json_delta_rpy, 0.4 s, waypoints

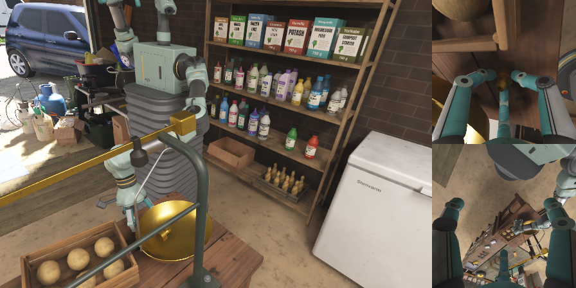R 311 40 690, 0 0 -100, 0 100 0, 142, tips 0 -82 147, 71 41 147, -71 41 147. L 577 400 27, 4 31 -95, 8 -95 -30, 33, tips 0 23 147, 21 -12 147, -23 -13 146. Camera 949 890 656, -76 -45 -46, -54 84 8

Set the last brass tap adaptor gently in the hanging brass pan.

{"right": {"position": {"x": 0.0, "y": 0.2, "z": 0.0}, "rotation": {"roll": 0.1, "pitch": -0.1, "yaw": 0.0}}, "left": {"grip": 0.10, "thumb": {"thumb_x": 0.0, "thumb_y": -11.2, "thumb_z": -4.6}, "index": {"index_x": -13.7, "index_y": 8.2, "index_z": -6.4}, "middle": {"middle_x": 12.0, "middle_y": 6.6, "middle_z": -4.9}}}
